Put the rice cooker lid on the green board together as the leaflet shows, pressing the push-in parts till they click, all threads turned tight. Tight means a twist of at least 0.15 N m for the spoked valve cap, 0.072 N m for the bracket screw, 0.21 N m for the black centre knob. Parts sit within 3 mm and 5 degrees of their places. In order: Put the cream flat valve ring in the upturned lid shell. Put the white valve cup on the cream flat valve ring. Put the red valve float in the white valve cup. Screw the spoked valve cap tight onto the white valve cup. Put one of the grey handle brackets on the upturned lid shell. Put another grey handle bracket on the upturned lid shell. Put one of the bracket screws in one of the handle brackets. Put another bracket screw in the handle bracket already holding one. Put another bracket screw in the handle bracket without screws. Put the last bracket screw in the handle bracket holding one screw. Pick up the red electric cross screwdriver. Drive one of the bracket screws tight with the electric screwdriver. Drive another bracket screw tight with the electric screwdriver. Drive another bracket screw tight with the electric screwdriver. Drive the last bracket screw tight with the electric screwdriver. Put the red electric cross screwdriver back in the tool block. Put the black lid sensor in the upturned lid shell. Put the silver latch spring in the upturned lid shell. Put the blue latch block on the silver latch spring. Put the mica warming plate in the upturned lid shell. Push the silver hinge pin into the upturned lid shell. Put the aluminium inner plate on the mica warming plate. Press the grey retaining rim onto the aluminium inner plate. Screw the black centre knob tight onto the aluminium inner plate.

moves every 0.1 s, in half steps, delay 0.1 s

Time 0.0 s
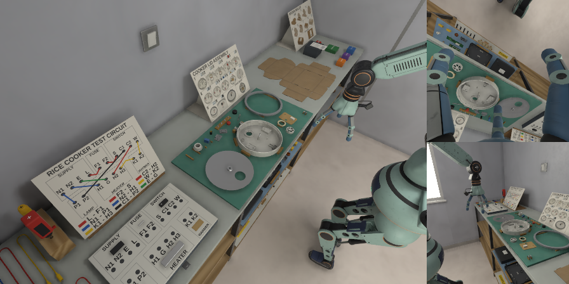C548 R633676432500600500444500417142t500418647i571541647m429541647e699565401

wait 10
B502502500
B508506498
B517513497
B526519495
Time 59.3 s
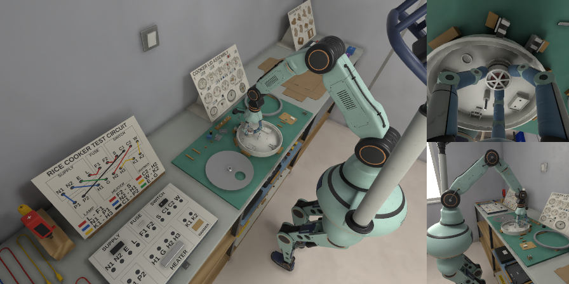C548 R555729475501600500573500569037t500474645i525512646m480515646e596599438

R498504501500522500500i478493491m514486492
R498504501500522500500
R498504501500522500500
R498504501500522500500
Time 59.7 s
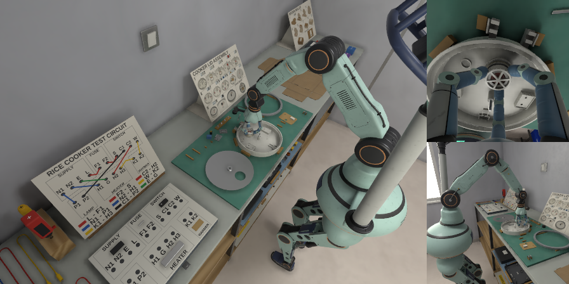C548 R554729474501600500583500555037t500474645i524513646m479515646e596599438

R498504501500520500500
R498504501500520500500i478494491m513485492
R498504501500522500500
R499504503500524500500
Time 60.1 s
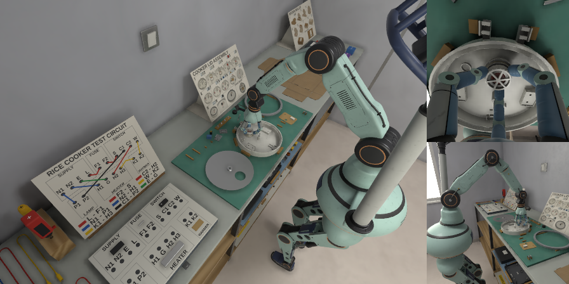C548 R554729474501600500591500542037t500474645i525512646m480515645e596599438

R499504503500522500500i477495491m512483492
R500504500500522500500
R500504500500522500500i477497491m512482492
R500504500500522500500
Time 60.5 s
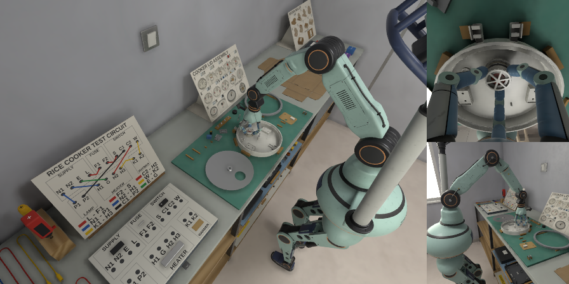C548 R554729475500600500596500529037t500474645i525511646m480516646e596599438

Ri476499491m511480492
R500504500500506500500
hold
hold
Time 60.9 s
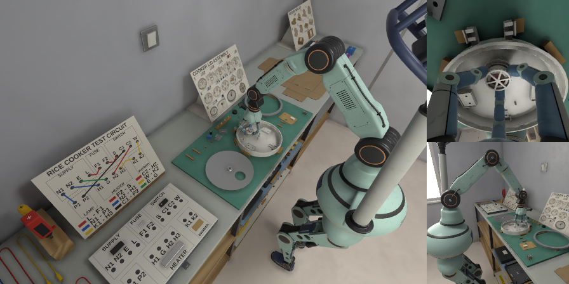C548 R554729475500600500598500522037t500474645i524511646m479516646e596599438

R500502500500492500500i476500491m511479492
R502500499500482500500
R501500497500478500500
R501500497500480500500t500511496i484498494m512489494
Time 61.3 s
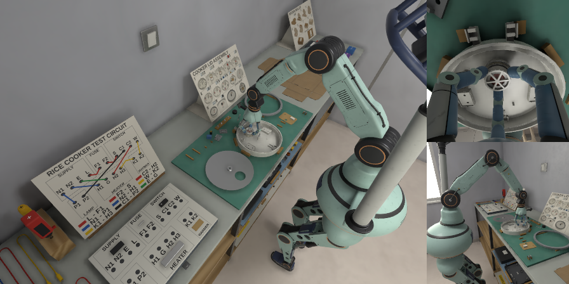C548 R554729475500600500595500531037t500473646i521514645m476513646e596599438

R501500497500488500500t500504499i496498499m505496499
Rt500499500i503498500m501502500
Rt500497500i505499500m499503500
Rt500495500i505501500m497504500
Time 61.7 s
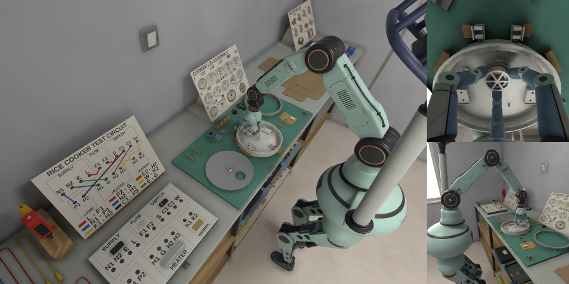C548 R554729475500600500593500538041t500471646i523515646m475514647e596599438

Rt500491500i508503500m493505500
Rt500494500i508503500
Ri505502501
Rm496502500
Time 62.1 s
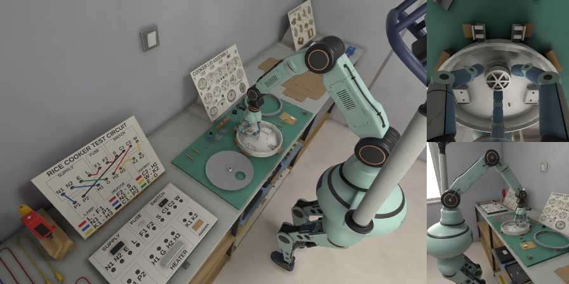C548 R554729475500600500593500538054t500464646i531518646m471517646e596599438

hold
Rt500499501m496502500
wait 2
R502486499m496502501
R501470497500498500500m495502501
R495452498500492500500
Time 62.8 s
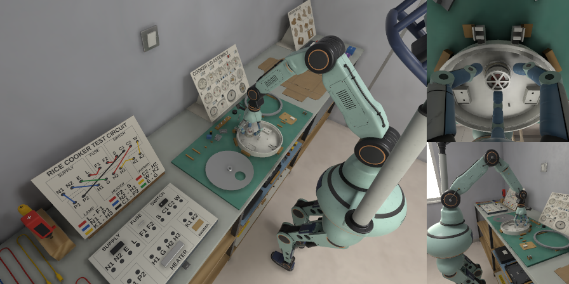C548 R554727475500600500593500538058t500463647i532518647m468519647e597597437

R487444497500482500500t500507500i494497500m504497500
R476460497500464500500t500513500i489494500m511494500
R464484496500448500500t500513500i489494500
R453498495500434500500i490494500m511494500
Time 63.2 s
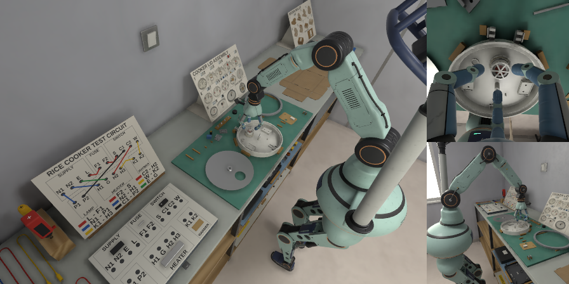C548 R550718474500600500583500556044t500472647i525515647m472516647e597594434

R446500492500422500500t500506500i495497500m506497500
R444500491500416500500i497498500m505497500
R439500491500412500500t500503499i496498498m504498498
R439502491500410500500t500501500i499499500m503498500
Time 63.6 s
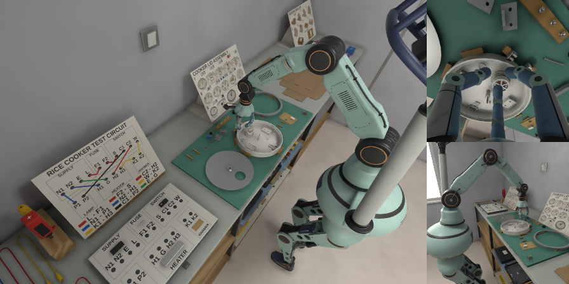C548 R537717472500600500528499596026t500480647i518510647m481511647e591599433

R439500491498412501500m502499500
R440500493498412501500
R439500491500410500500
R444500491500414500500
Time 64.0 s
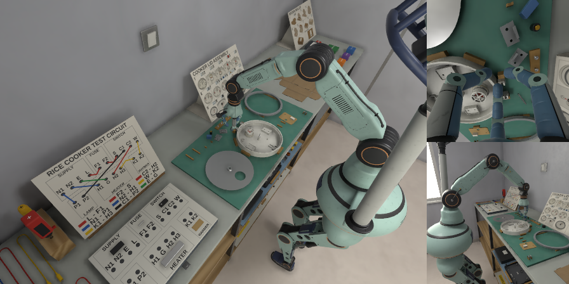C548 R523717470500600500461500592024t500480647i518510647m482510647e585606432

R446500492500418500500
R452502494500426500500
R459504494498440501500
R466512495499452503500
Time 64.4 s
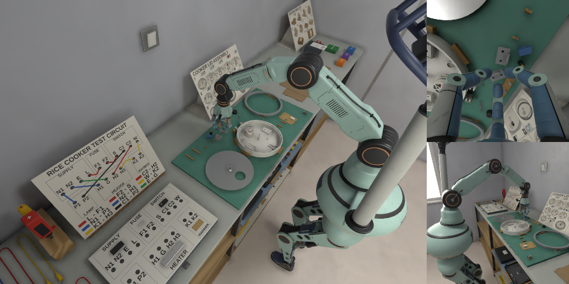C548 R513718468501600500419501558024t500480647i518510647m482510647e579613432

R476522497501466502500
R487528497500480500500
R496528500
R500518500
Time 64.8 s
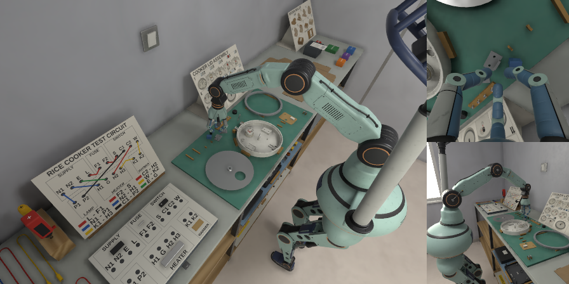C548 R509723468501600499410501543024t500480647i518510647m482510647e577619432

hold
hold
hold
R500510500
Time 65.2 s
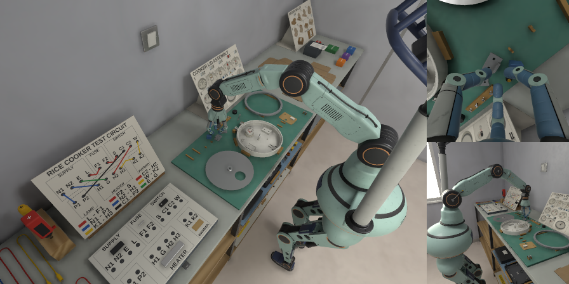C548 R509724468500600499410500543024t500480647i518510647m482510647e576619432

R501520502
R499528503
R498532501501500502500
R500528500
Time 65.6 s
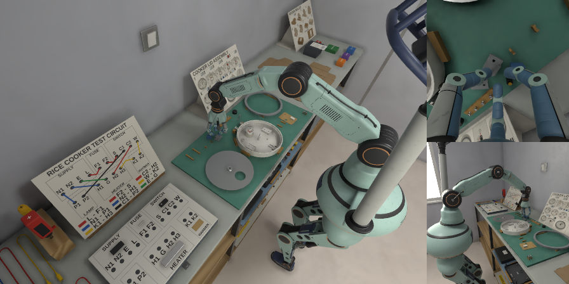C548 R509729468500600500410500543023t500480647i516508646m482510647e575622433

R502524499
R500514500i501501500
hold
Rt500499500
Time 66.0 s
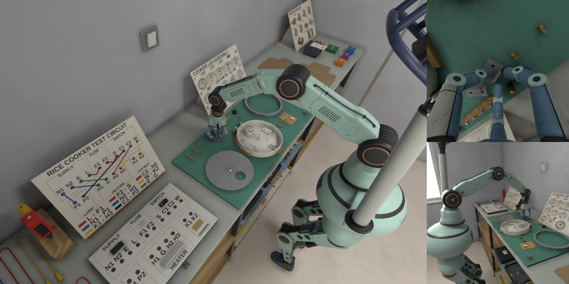C548 R509732468500600500410500543024t500480647i517509647m482510647e575623433

hold
hold
Rt500505500i495498500m505497500
hold
Rt500505500i495498500m505497500
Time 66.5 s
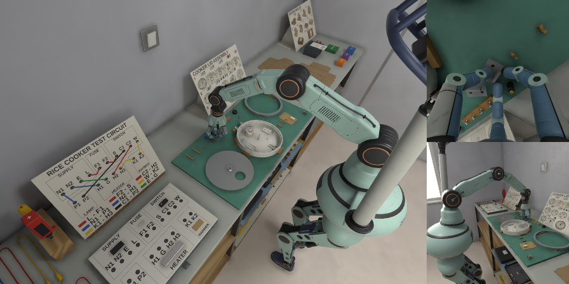C548 R509732468500600500410500543016t500484647i514508647m486508647e575624433

Rt500505500i495497500m505497500
Rt500501500i495497500m505497500
Rt500499500i495497500m505497500
Ri495497499m501499499
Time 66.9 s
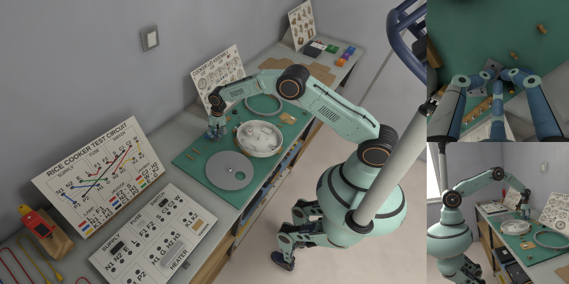C548 R509732468500600500410500543009t500486646i510506647m490506648e575624433

Ri494496499
hold
Rt500503499i496497497m506496498
Rt500506497i493495494m510494495
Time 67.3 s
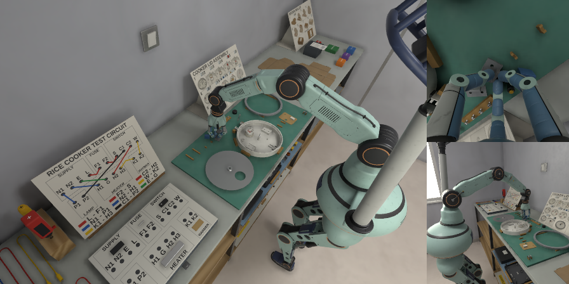C548 R509733468500600500410500543006t500485646i506504647m491505646e575624433

Rt500509496i490494492m513493493
Rm510494494
Ri491494494m510494494
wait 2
R500488500
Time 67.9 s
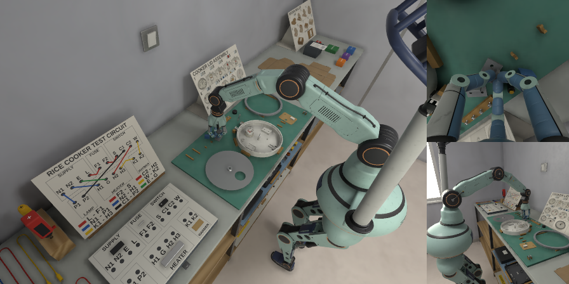C548 R509733468500600500410500543002t500487646i506504646m494504645e575624433

R500472500
R504450498500498500500
R509436495500492500500
R523446488499478503500
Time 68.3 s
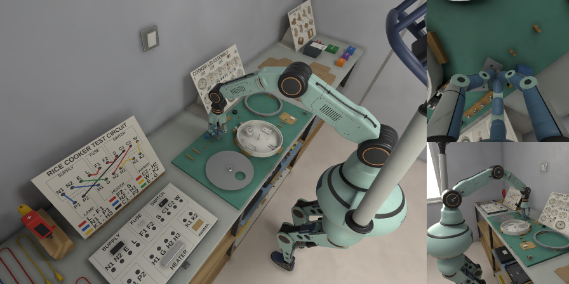C548 R510725468499600500409499542002t500487646i506503646m494504645e577617432

R544470480498462505500
R560486471497446508500
R570494466497436508500
R581500460500428509500
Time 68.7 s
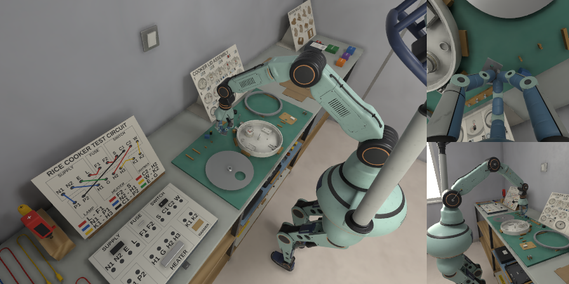C548 R520718462495600498401495510002t500487646i506503645m494504645e586602429

R586502458502422512500
R586500458503422514500
R579500461504428512500
R568500467503436510500
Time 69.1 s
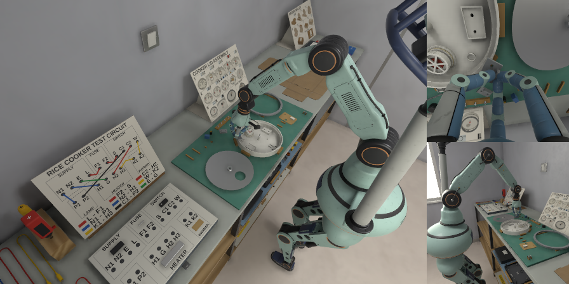C548 R541718452486599495415485449002t500487646i506503645m494504645e597590426

R558502472503446510500
R544514477504458507500
R532524483503470505500
R518528491501484502500
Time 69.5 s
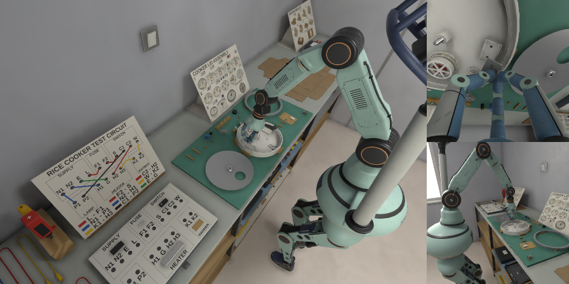C548 R551721447482598492437482424002t500487646i506503645m494504645e601586426

R507526496500494500500
R502518499
R500508500
hold
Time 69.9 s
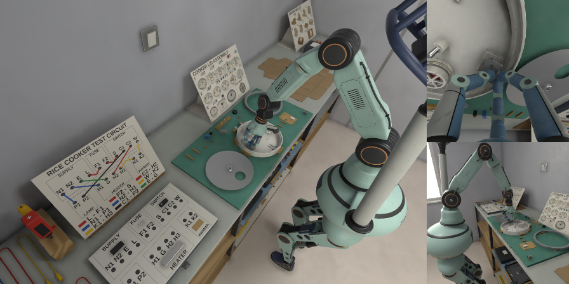C548 R552725447482598491439482423002t500487646i506503645m494504645e599588427

hold
hold
R500500500502500499500
R500502500505502497500
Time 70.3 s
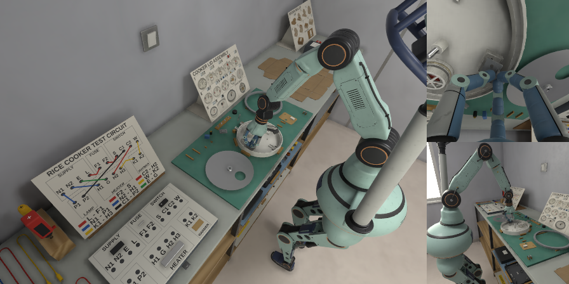C548 R552725447482598492439483422002t500487646i506503645m494504645e599588427

R501506497508504494500
R501506497510504493500
R499504498509504495500
R497504499505502497500
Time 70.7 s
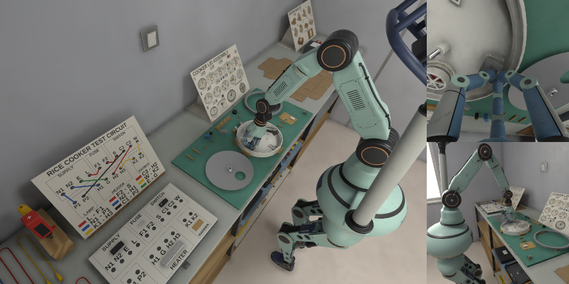C548 R552726447486599499437490423002t500487646i506503645m494504645e598588425

hold
R500500500
hold
hold
R502504499500502500500
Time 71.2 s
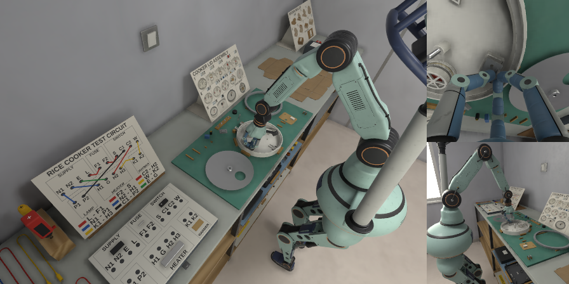C548 R552727447486599499436491423002t500487646i506503645m494504645e597589425

R502506499
R502506499
R502506499
R502504499
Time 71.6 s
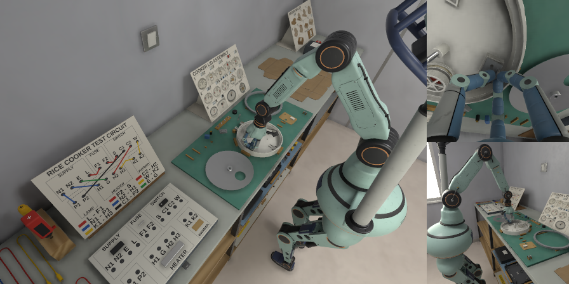C548 R552728446487599499436491424002t500487646i506503645m494504645e597589425

R502502499499500498500
R503500496
R503500496498500496500
R502502499495500494500
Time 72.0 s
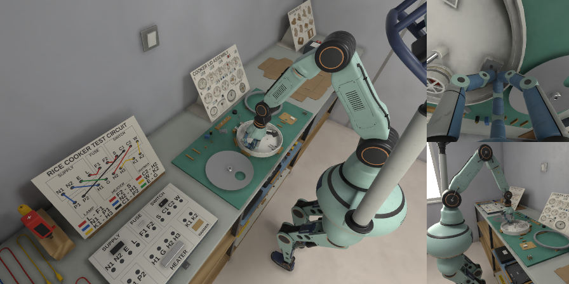C548 R552728446488599498436491424002t500487646i506503645m494504645e597589425

R500504500493500490500
R501504502493500490500
R502504504495500494500t500507497
R504504503498500496500
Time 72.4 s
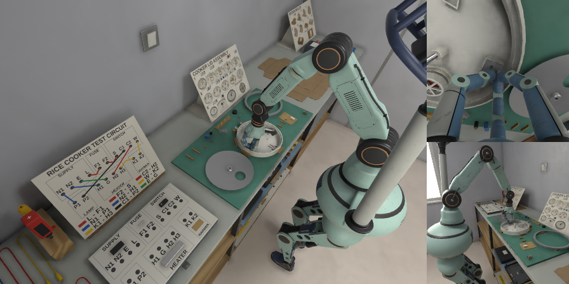C548 R552729447494600494435492424002t500487646i506504646m494504646e595591427

R503502501501500497500
hold
R501500502502500499500
hold
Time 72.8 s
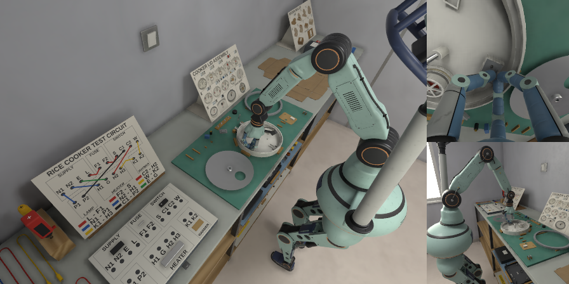C548 R553729447495600495435493424002t500487646i506504646m494504645e595592427

hold
Rt500505498i493496496m507495496
Rt500502500i498498499m502498499
Rt500499500i501500500m499500500
Rt500497500i503501500m497501500
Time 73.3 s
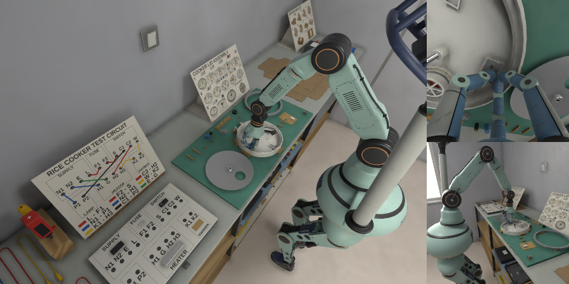C548 R553729447495600495435493424003t500487646i506504646m494505646e595592427

R502502499t500496499i503501499m497501499
Rm497501500
R500500500t500497500i502501500
hold
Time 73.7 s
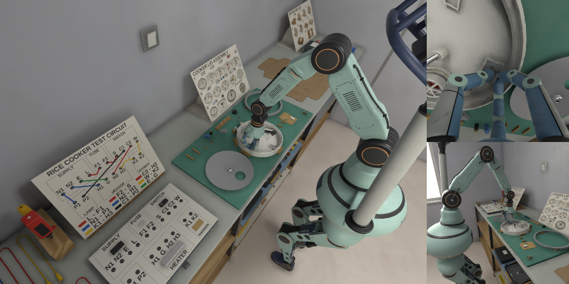C548 R553729447495600495435493424010t500483645i509506645m491506646e595592427

Ri505503501m495502501
Rt500500501i506503501m494503501
R500498500t500498501i507503501m493503501
R500494500i507504501
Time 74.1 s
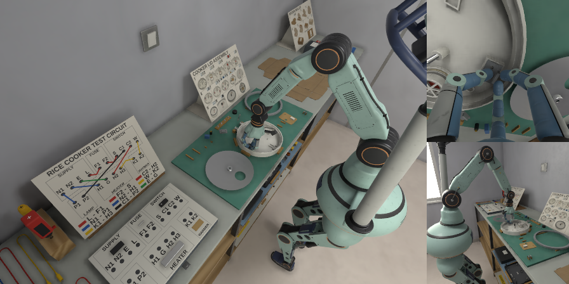C548 R553729447495600495435493424016t500482646i512507645m487508646e595592427

R500492500i506504501m496502500
R499492498t500499500i505504501
R499492498m499501500
Ri500501500
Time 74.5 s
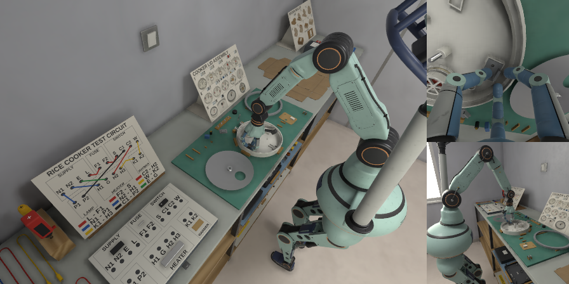C548 R553727447495600495435493424025t500480647i519510646m482510646e596590426

Ri499500500
Ri498499500
hold
R500498500
R500486500
R501474502500502500500
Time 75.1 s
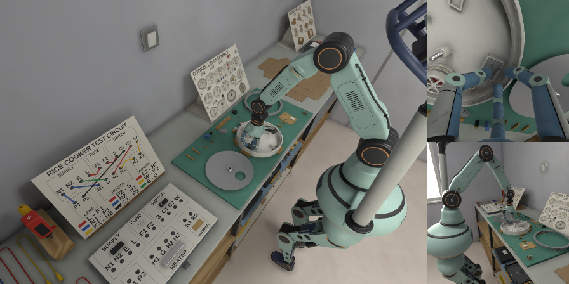C548 R553725447495600495435493424025t500480647i518510647m482510647e596590425

R497462504500512500500
R492458506499524498500
R486470512498538496500
R481490516498554496500
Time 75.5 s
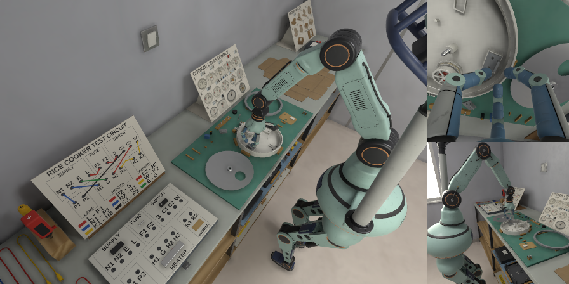C548 R551718448495600496423494437025t500480647i518510647m482510647e600586423

R477500521496568497500
R473500523496576497500
R472500524497582495500
R471500526497588495500
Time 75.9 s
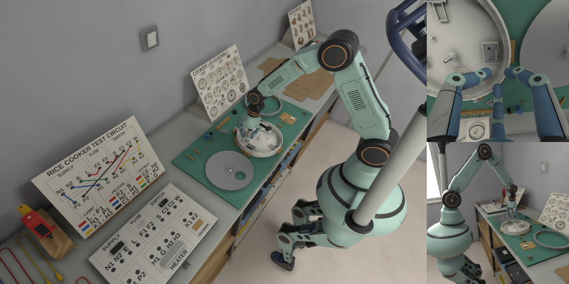C548 R545718453496600496401496488025t500480647i518510647m482511647e597589426

R469500527498590496500
R469500527498588496500
R471500526498588496500
R471500526500588496500
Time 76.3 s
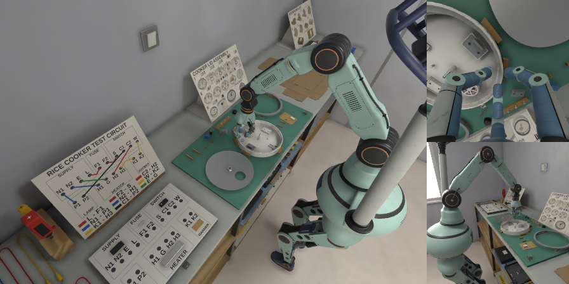C548 R539718459497600496415499553025t500480647i518510647m482511647e593594428

R471500526500590496500
R470500525499590498500
R470500525499588498500
R471500526501588497500
